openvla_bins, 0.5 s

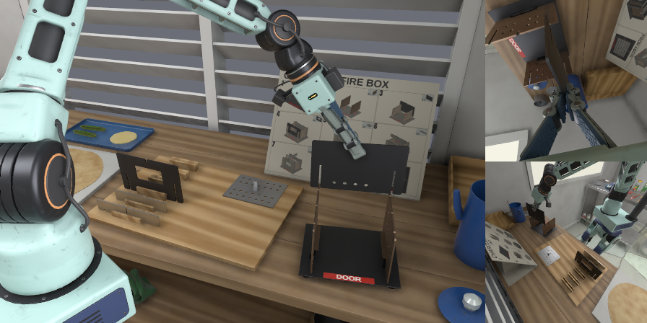R 229 -28 869, 59 75 29, 23 -50 84, 3. Base. Camera 1482, -4 -86 -51

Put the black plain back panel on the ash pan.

129 154 144 128 128 128 0 128 128 128
